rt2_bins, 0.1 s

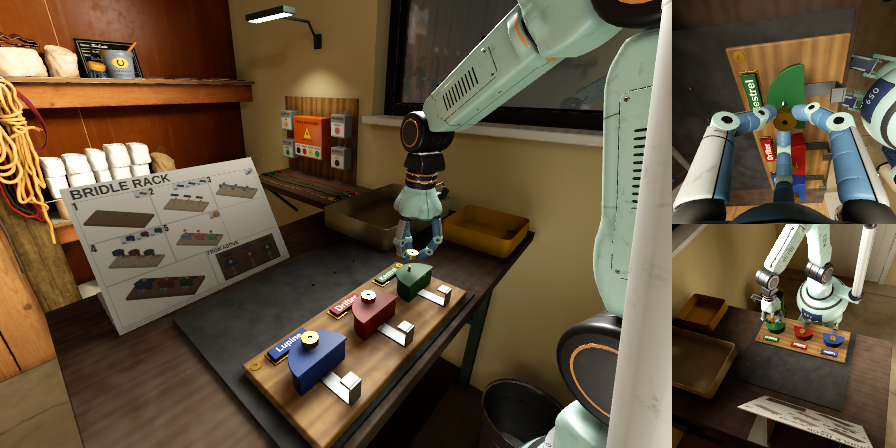R 345 -62 120, 0 0 -100, -92 40 0, 22, tips 0 -18 146, 16 9 146, -17 10 146. Base. Camera -48 410 446, 75 -52 -41, -56 -83 0

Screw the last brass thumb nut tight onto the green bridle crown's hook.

0 128 128 128 128 128 128 242 128 128 128 128 128 128 128 128 128 128 128 128
